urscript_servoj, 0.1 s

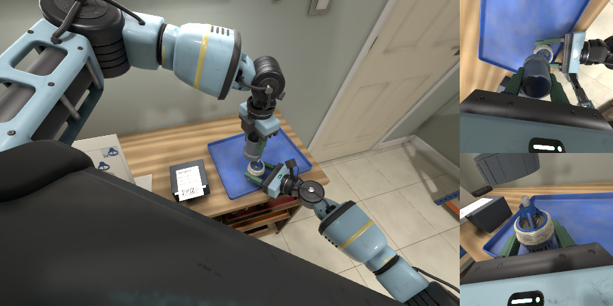R joints 55 19 -66 80 -68 22 -74, 496 87 48, 26 93 -25, 96 -27 0, 60. L joints 123 23 -114 94 -77 72 32, 493 99 186, -1 1 -100, -56 -83 -1, 48. Torso joints 472. Base. Head 23 52. Camera 139 29 585, 57 24 -78, 39 -92 0
servoj([0.9608, 0.3387, -1.1603, 1.3964, -1.1919, 0.3771, -1.2885]) # right
rq_move(115) # right
servoj([2.1460, 0.3932, -1.9858, 1.6391, -1.3360, 1.2646, 0.5565]) # left
rq_move(144) # left
set_torso([0.472])
set_base([0.000, 0.000, 0.0000])
set_head([0.4003, 0.9000])

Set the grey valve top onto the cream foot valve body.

rq_move(140) # right
servoj([2.1155, 0.3359, -1.9811, 1.6031, -1.3478, 1.2486, 0.5838]) # left
rq_move(168) # left
set_base([0.000, 0.000, 0.0002])
set_head([0.3991, 0.8983])
